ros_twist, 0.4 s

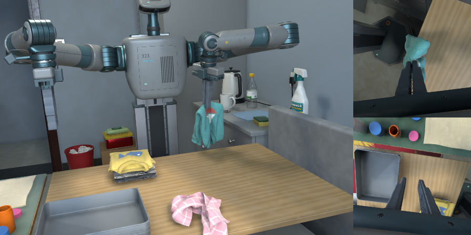R 693 -411 262, 0 0 -100, -100 -5 0, 30. L 393 150 215, -19 -1 -98, 82 55 -17, 4. Base. Camera 1679 -246 478, -95 20 -23, 21 98 -5

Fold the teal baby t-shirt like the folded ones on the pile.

right_twist: {linear: {x: 0.000, y: 0.000, z: 0.000}, angular: {x: 0.00, y: 0.00, z: 0.00}}
right_gripper: {position: 0.030}
left_twist: {linear: {x: -0.089, y: 0.002, z: -0.008}, angular: {x: -0.16, y: 0.20, z: -0.59}}
left_gripper: {position: 0.000}
cmd_vel: {linear: {x: 0.000, y: 0.000}, angular: {z: 0.000}}
